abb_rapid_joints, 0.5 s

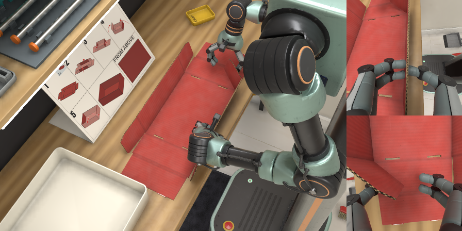R joints -15 6 100 24 -81 -1, 344 -200 45, 7 30 -95, 100 0 7, 53, tips 0 -36 133, 12 34 133, -12 34 133. L joints -31 -2 103 45 -68 -21, 261 72 55, 17 -67 -73, -98 -1 -21, 0, tips 0 11 128, 12 -4 130, -12 -4 130. Torso joints 889. Base. Camera -25 732 1202, 31 -48 -82, -88 -47 -5
T_ROB_R: MoveAbsJ [-14.8,6.2,100.2,23.6,-81.5,-1.3], vmax, fine, tool0;
T_ROB_R: g_MoveTo 53.3;
T_ROB_R: Set_thumb [0.0,-35.9,132.9];
T_ROB_R: Set_index [11.5,34.4,133.5];
T_ROB_R: Set_middle [-11.5,34.5,133.4];
T_ROB_L: MoveAbsJ [-30.9,-1.8,103.3,44.6,-68.0,-20.7], vmax, fine, tool0;
T_ROB_L: g_MoveTo 0.0;
T_ROB_L: Set_thumb [0.0,11.2,128.4];
T_ROB_L: Set_index [11.5,-3.6,129.6];
T_ROB_L: Set_middle [-11.5,-3.8,130.0];
Set_torso [889.4];
Set_base [0.0,0.0,0.0];

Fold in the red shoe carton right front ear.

T_ROB_R: MoveAbsJ [-10.3,5.9,91.2,42.7,-78.8,-5.8], vmax, fine, tool0;
T_ROB_R: g_MoveTo 52.5;
T_ROB_R: Set_thumb [0.0,-35.2,132.3];
T_ROB_R: Set_index [11.5,34.7,133.6];
T_ROB_R: Set_middle [-11.5,34.8,133.4];
T_ROB_L: MoveAbsJ [-30.4,-1.7,102.0,44.7,-67.7,-21.1], vmax, fine, tool0;
T_ROB_L: Set_thumb [0.0,-1.0,119.9];
T_ROB_L: Set_index [11.5,7.1,123.4];
T_ROB_L: Set_middle [-11.5,8.6,122.7];
Set_base [0.1,0.0,0.0];
